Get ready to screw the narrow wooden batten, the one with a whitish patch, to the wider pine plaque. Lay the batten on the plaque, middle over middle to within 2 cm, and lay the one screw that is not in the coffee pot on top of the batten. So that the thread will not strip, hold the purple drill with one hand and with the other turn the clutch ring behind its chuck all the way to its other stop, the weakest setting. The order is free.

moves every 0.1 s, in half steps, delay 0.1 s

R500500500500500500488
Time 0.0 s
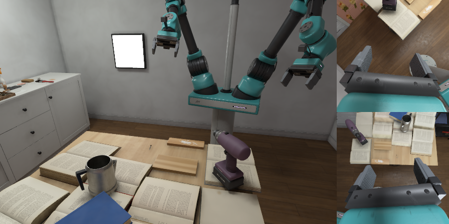C524 R494532491485565425401486508094 L625560445443574463461515591094

R495502496501506494500
R486506491499516486500
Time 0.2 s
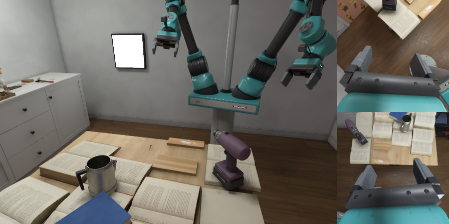C524 R494532491484565425401487509086 L625560445443574463461515591094

R474514482498530474500
R459520476496546461500
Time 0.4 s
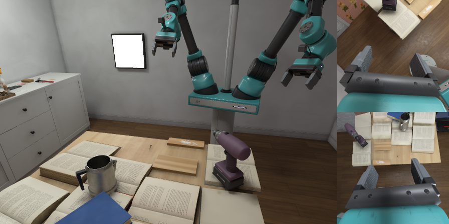C524 R491534489482566427402497521082 L625560445443574463461515591094

R454528472497556452500
R452534473497560450500
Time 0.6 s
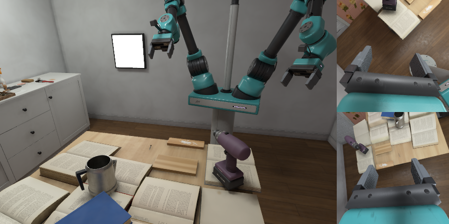C524 R487536486480568429407510536082 L625560445443574463461515591094

R458538474496562451500
R459540478496564451500
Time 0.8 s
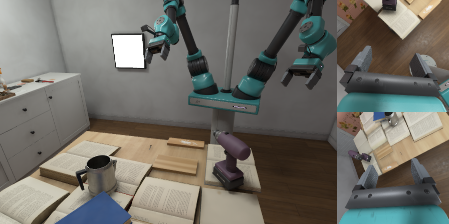C524 R482540483478571433421527555082 L625560445443574463461515591094

R463542480498564451500
R467544482497562452500
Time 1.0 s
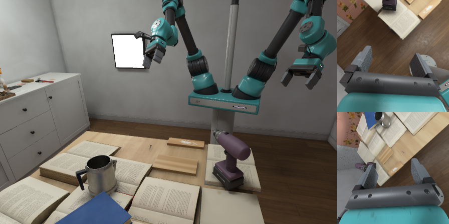C524 R478544481476575438444541572082 L625560445443574463461515591094

R472548483498564454500
R476552485498566454500
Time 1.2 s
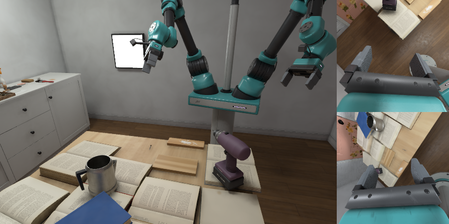C524 R474549479475578443471550582082 L625560445443574463461515591094

R485554486499564456500
R484556489501564454500
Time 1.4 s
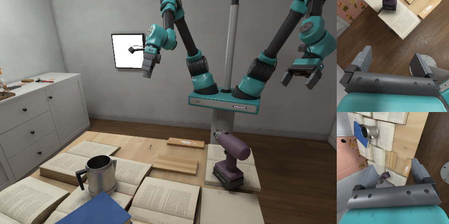C524 R472555478476582449500553585082 L625560445443574463461515591094

R490554490501566454500
R496554491502566459500
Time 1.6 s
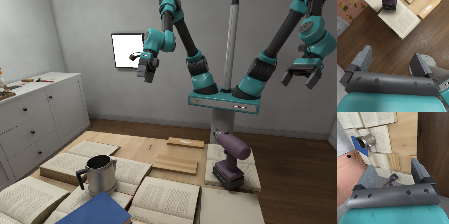C524 R470561476479587455530550581082 L625560445443574463461515591094

R500556490503566460500
R506558491504566459500
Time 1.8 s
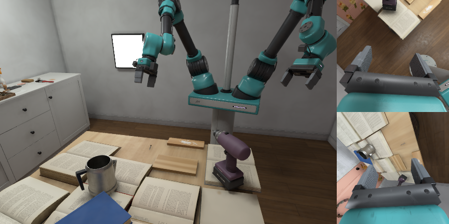C524 R470567475482590461557542570082 L625560445443574463461515591094

R511558492506564458500
R514558492507564460500
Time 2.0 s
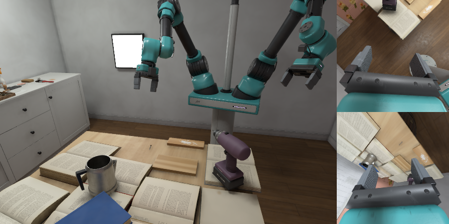C524 R471574475487593466579530554082 L625560445443574463461515591094

R520556493508566461500
R524554492510566463500
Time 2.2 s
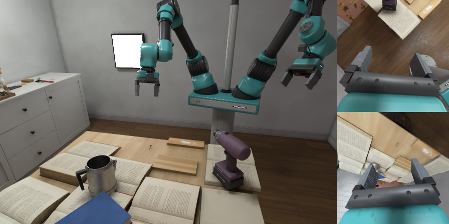C524 R473581474495596472596512527082 L625560445443574463461515591094

R527556490512566463500
R530554490514564462500
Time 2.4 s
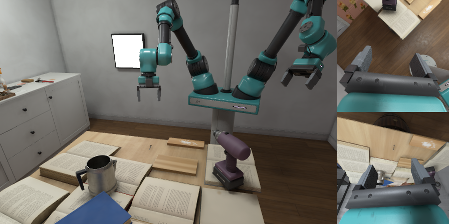C524 R476586473501597476600501508082 L625560445443574463461515591094

R536552488515564464500
R539550488517564462500
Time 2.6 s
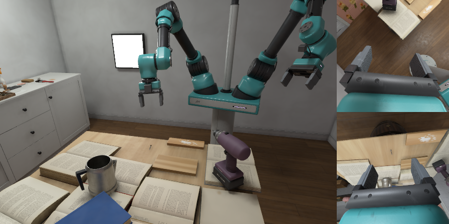C524 R479592472509598480598487483082 L625560445443574463461515591094

R543548488520562463500
R545548486520562463500
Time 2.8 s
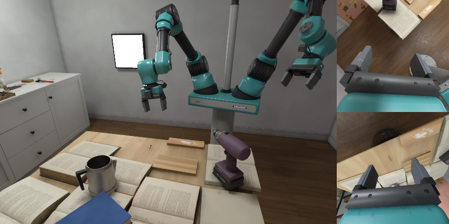C524 R483597470518597483588476459082 L625560445443574463461515591094

R550544483521560464500
R550542480524560462500
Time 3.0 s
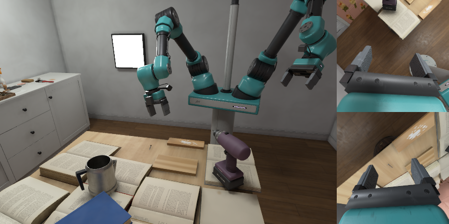C524 R489603469528595485572469438082 L625560445443574463461515591094

R552536479525558464500
R552534479526556465500
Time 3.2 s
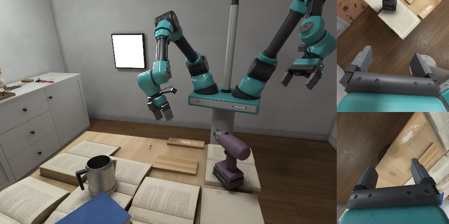C524 R494607466538592487552468421082 L625560445443574463461515591094

R555532476528556461500
R554530475530552460500
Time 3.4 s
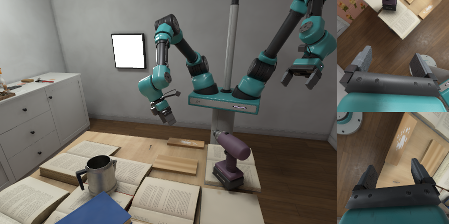C524 R500611464547587487529471409082 L625560445443574463461515591094

R555528474531550462500
R554526472531548464500
